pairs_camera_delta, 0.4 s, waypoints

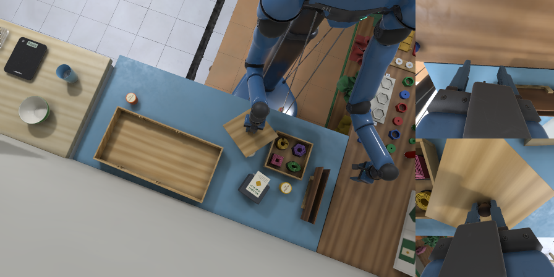R 224 -46 1284, -2 34 94, -98 -20 6, 27. L 762 175 1274, -1 15 99, -46 88 -13, 60. Base. Camera 1371, 0 -15 -99

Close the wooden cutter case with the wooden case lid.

R: position x=+132 y=+79 z=+1 rotation rx=+4.2 ry=-4.1 rz=-21.7 grip=-27 | L: position x=+2 y=+0 z=+0 rotation rx=-0.1 ry=+0.2 rz=-0.1 | base forward=+0 left=+0 turn_left=+0.0
